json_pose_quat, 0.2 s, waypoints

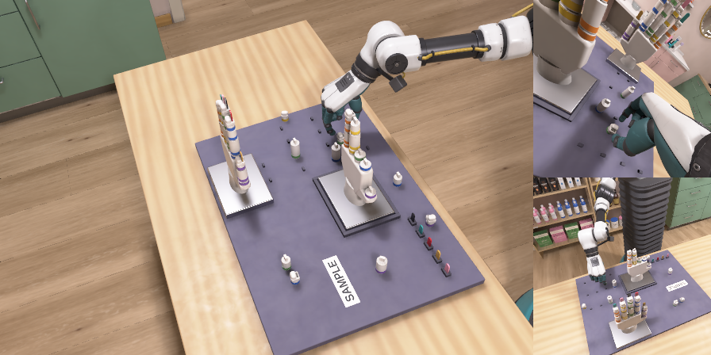R 499 -622 902, 0 1 -100, 97 -22 0, 15, tips 15 26 124, 16 67 125, 6 44 72, -10 41 64, -21 39 59. Base. Camera 1010 107 1783, -25 -60 -76, -87 49 -9
{"arm": {"position": [0.499, -0.622, 0.902], "rotation": [0.003, -0.782, -0.624, -0.002], "gripper": 0.015, "thumb": [0.015, 0.026, 0.124], "index": [0.016, 0.067, 0.125], "middle": [0.006, 0.044, 0.072], "ring": [-0.010, 0.041, 0.064], "little": [-0.021, 0.039, 0.059]}, "base": [0.000, 0.000, 0.000]}

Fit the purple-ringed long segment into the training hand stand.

{"arm": {"position": [0.488, -0.598, 0.924], "rotation": [0.001, -0.759, -0.651, -0.003], "gripper": 0.009, "thumb": [0.015, 0.030, 0.124], "index": [0.016, 0.063, 0.125], "middle": [0.006, 0.043, 0.074], "ring": [-0.010, 0.041, 0.065]}}
